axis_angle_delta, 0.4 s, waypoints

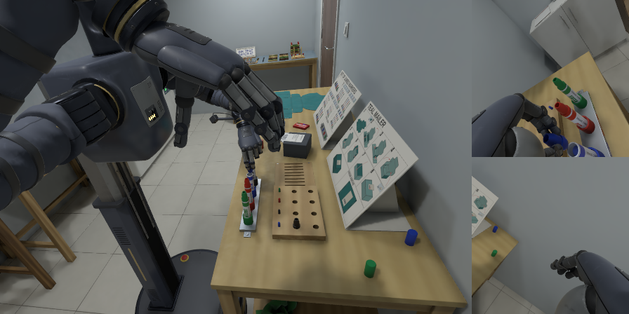R 409 -380 519, 0 0 -100, 100 0 0, 96, tips 15 -12 123, 21 106 124, 4 106 125, -13 107 122, -28 104 102. L 367 95 161, 9 -5 -99, -24 97 -7, 10, tips 16 -35 124, 24 -59 125, 7 -60 126, -10 -42 56, -22 -42 51. Base. Camera 475 -653 657, -17 84 -52, 98 12 -13

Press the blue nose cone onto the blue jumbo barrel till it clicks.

right position: 0.1 -0.1 0.0
left position: -0.7 0.6 -0.6; rotation: 0.24 0.15 -0.96 0.7; gripper: 0.0; thumb: 0.1 -1.2 -0.4; index: -0.1 0.7 -0.2; middle: -0.1 1.1 -0.6; ring: 0.0 0.0 0.0; little: 0.0 0.0 0.0
base: 0.0 0.0 0.0
